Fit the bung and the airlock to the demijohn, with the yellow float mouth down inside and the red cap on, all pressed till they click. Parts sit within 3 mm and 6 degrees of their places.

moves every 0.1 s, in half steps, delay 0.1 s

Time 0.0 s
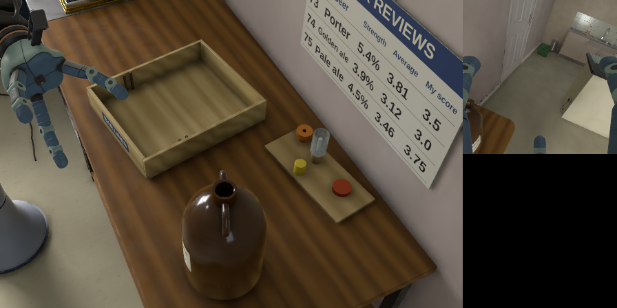C549 R447638383560519422420520443142t500418647i571541647m429541647e352585380

hold
B504500500
B514499500
B527498500
B540497499
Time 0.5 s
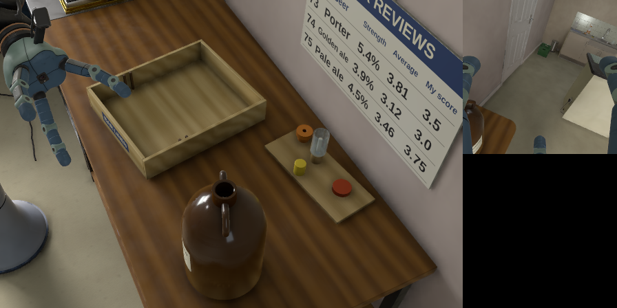C549 R449637384560518422420520443142t500418647i571541647m429541647e354586381

B550496499
B556495499
B560495499
B561495499
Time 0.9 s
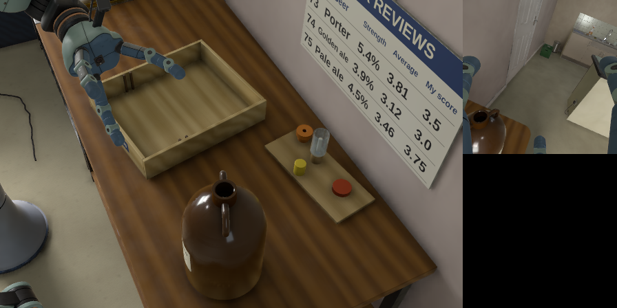C549 R469637396560519422420520443142t500418647i571541647m429541647e371585391

B558496500
B553496500
B545497499
B534497499
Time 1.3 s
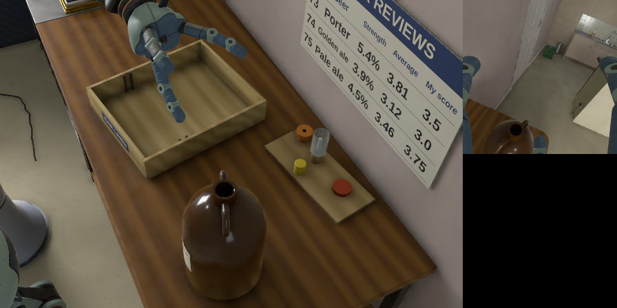C549 R491638408560519422420520443142t500418647i571541647m429541647e394585404

B521498500
B508499500
hold
hold
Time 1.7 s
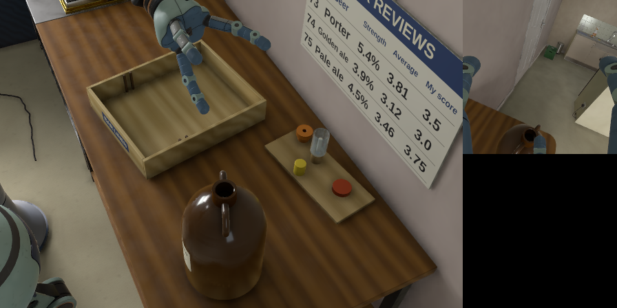C549 R498638412560519422420520444142t500418647i571541647m429541647e403586409

hold
hold
hold
hold
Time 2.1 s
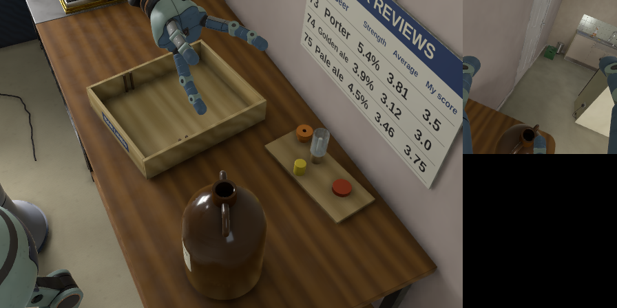C549 R498638412560519422420520443142t500418647i571541647m429541647e403585409

hold
Rt500507500i492495501m508495501
Ri477487505m523487505
Rt500508501i468482506m532482506
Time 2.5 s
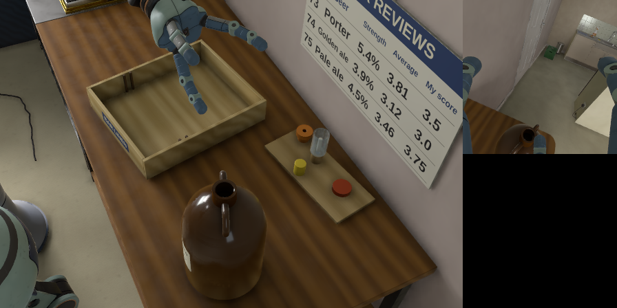C549 R498638412560519422420520443139t500422647i567538648m433538648e403585409

Rt500510500i468482502m532482502
Rt500510500i471483499m529483499
Rt500510500i473484497m527484497
Rt500508499i477487496m523487496
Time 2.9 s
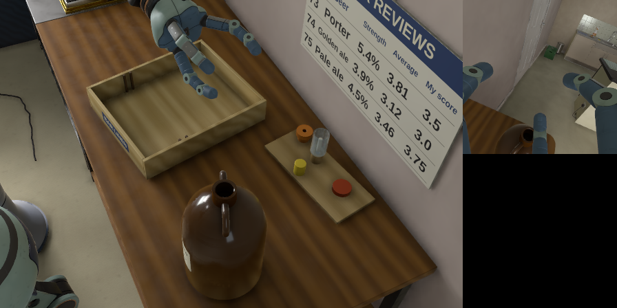C549 R498638412560519422420520443076t500434647i531518651m469518651e403585409

Ri481489496m519489496
hold
hold
hold
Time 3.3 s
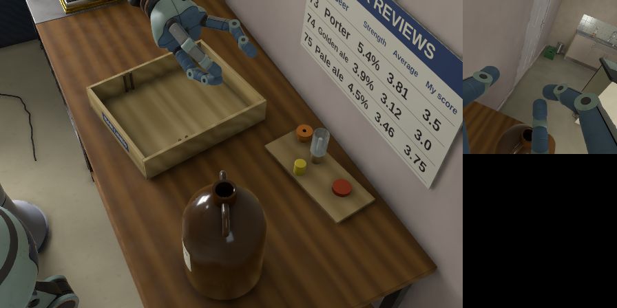C549 R498638412560519422420520443038t500440646i509505647m491505647e403585409

hold
R509510516514502491500
R521524533529504481500
R532536551543506474500
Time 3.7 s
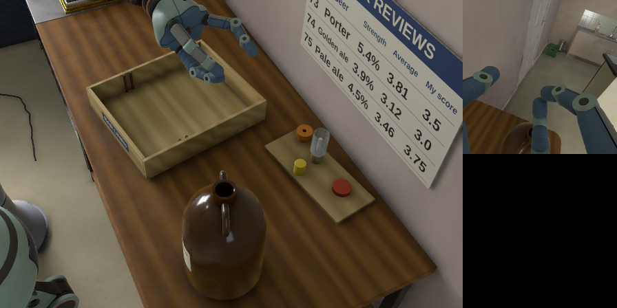C549 R500640415560522423421531447037t500440646i508505647m492505647e405587411

R538544563555508468500
R542550568559512466500
R542552568559514468500
R543556572561516468500
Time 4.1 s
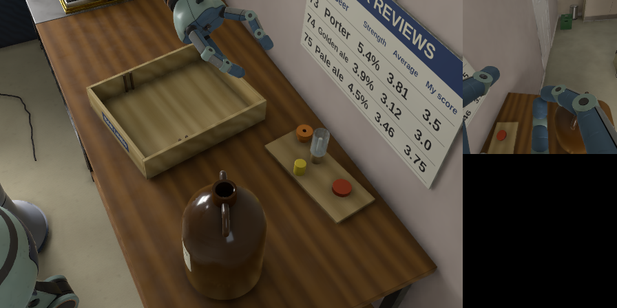C549 R508651429561539431430567475037t500440646i508505647m492505647e412591418

R543558572561516468500
R543558572561518472500
R543560572561520474500
R545564572561522476500
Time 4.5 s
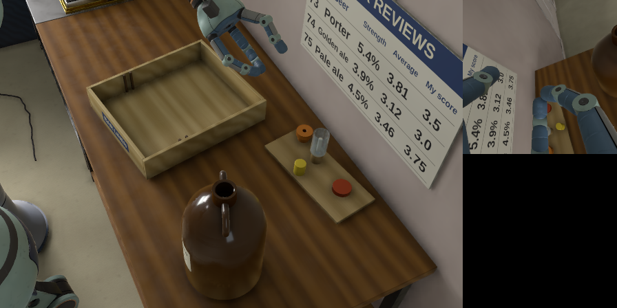C549 R517662444562553442444581514037t500440646i508505647m492505647e418596424

R544564570559522480500
R544566568557522482500
R542566568555522484500
R542570568553520486500
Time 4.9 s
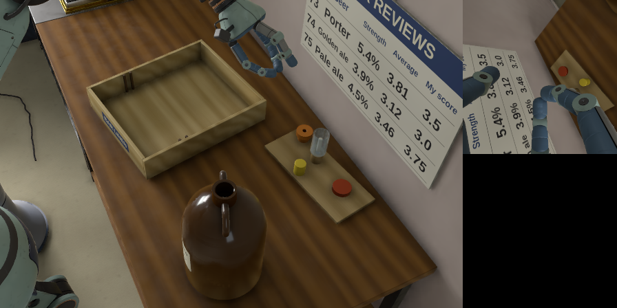C549 R526677459562566457462573557037t500440646i508505647m492505647e426605431

R542572568550520488500
R540574563550520490500
R538574561548520492500
R538578559548520494500
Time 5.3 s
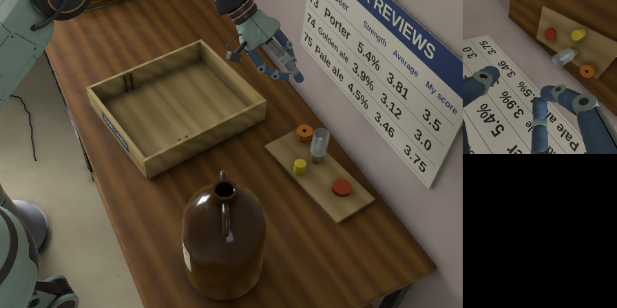C549 R535693475562574474479548585037t500440646i508505647m492505647e434615436

R538582557546518496500
R534586551542516498500
R528588545540514499500
R523596537538514501500
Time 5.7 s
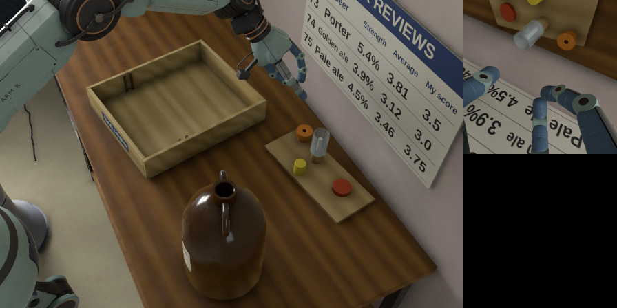C549 R544714488561579493494514599037t500440646i508505647m492505647e443632442

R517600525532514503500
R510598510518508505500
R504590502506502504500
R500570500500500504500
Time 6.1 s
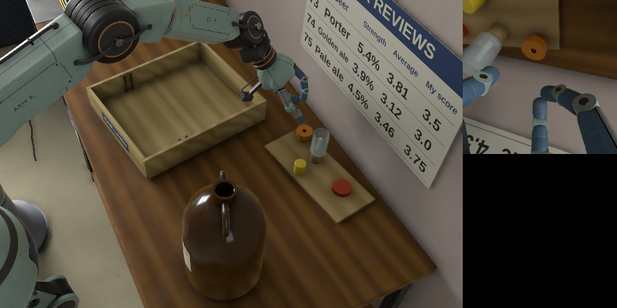C549 R546733492559581500501499600037t500440646i508505647m492505647e447642443

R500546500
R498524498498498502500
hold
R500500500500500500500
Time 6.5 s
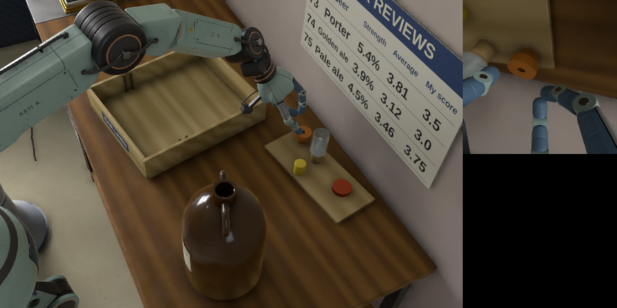C549 R546741492557582500500500600037t500440646i508505647m492505647e449650444

hold
R498502498t500499500
R495510484
R493518470
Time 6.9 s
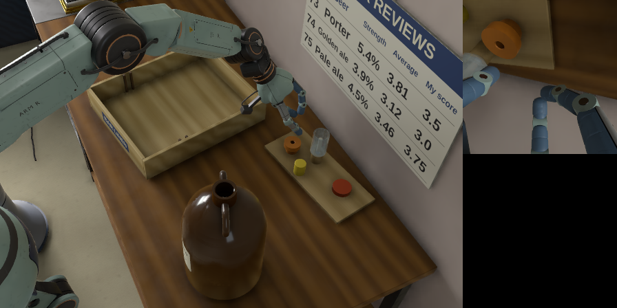C549 R546742492557582500501500600037t500440646i508505647m492505647e449650444

R493528464
R497534466
R501532476
R501524486
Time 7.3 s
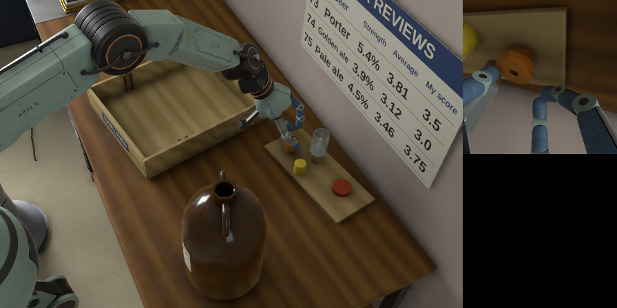C549 R545748484557582500501500600038t500439646i508505647m492505647e450648442

R500514496t500501501
hold
hold
hold
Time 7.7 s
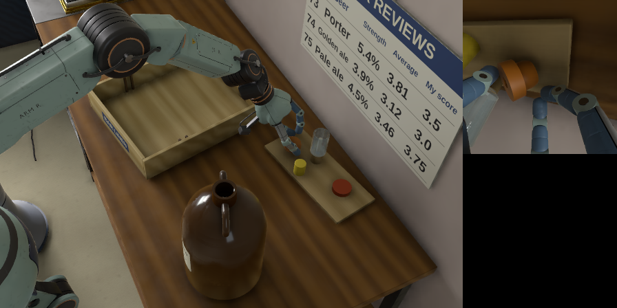C549 R545750483557582500501500600037t500439647i508505647m492505647e451649442

hold
Rt500509500i499499500m501499500
hold
Rt500509500
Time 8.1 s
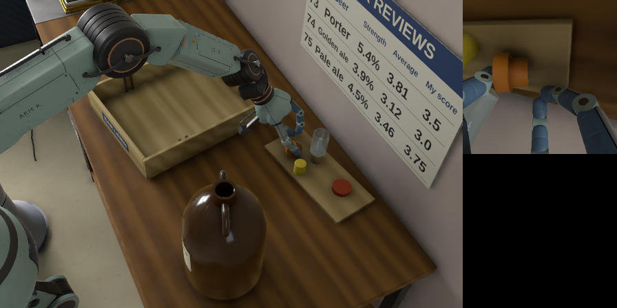C549 R545750483557582500501500600032t500445647i508504647m492504647e451649442

Rt500509500
Rt500509500
Rt500508499
Rt500506499
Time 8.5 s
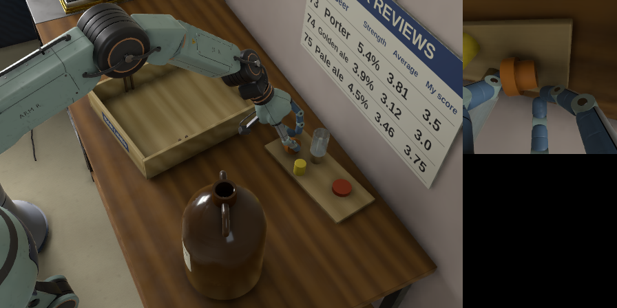C549 R545750483557582500501500600025t500455647i508504647m492504647e451649442

hold
hold
hold
Rt500492501i501501500m499501500
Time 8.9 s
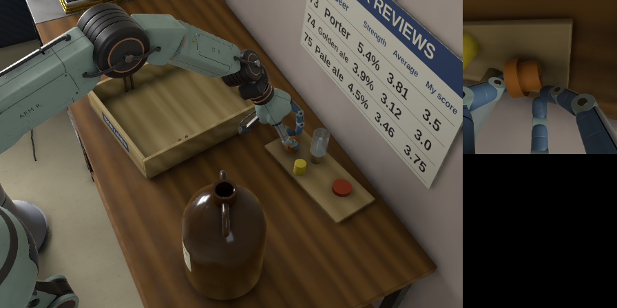C549 R545750483557582500501500600023t500459646i508504647m492504647e451649442

hold
Rt500492501
Rt500493500
Rt500494500
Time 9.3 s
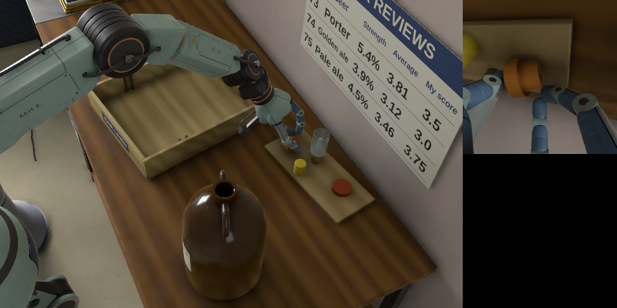C549 R545750483557582500501500600031t500450647i509505647m491505647e451649442

Rt500495499
Rt500497499
hold
Rt500499500
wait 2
R496502502494488502500
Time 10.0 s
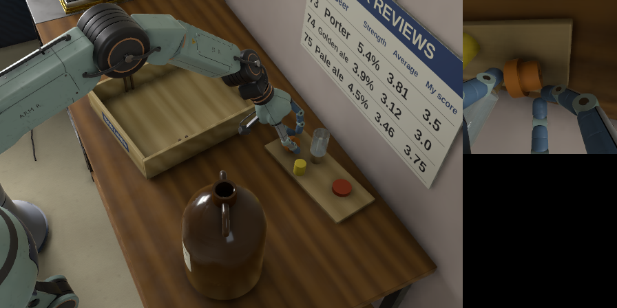C549 R545750483557582500501500600035t500444647i509505647m491505647e451649442

R490504506488474506500
R486504503484468509500
R484504497482464509500
R486506493482462509500
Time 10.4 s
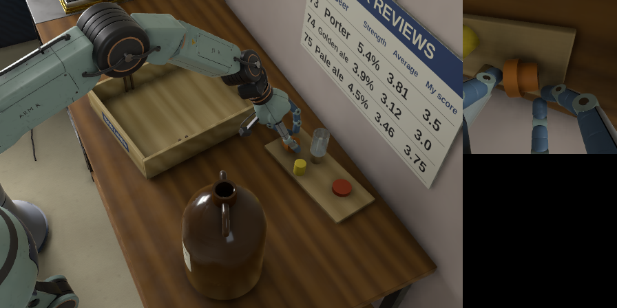C549 R542751484553585502482509598035t500444647i509505647m491505647e451648441

R486506491480462509500
R486504490480462509500
R488504488482462509500
R492504490486466507500
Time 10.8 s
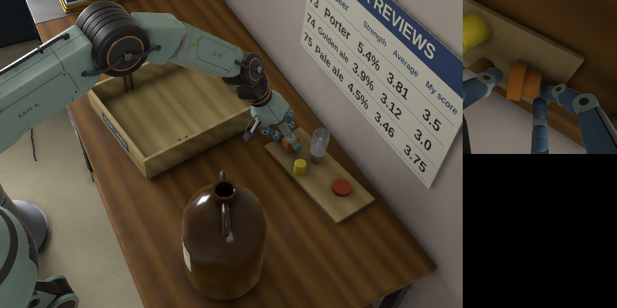C549 R540752483548588503457520588035t500444647i509505647m491505647e452647440

R494502492488474506500
R496500496492486504500
hold
hold
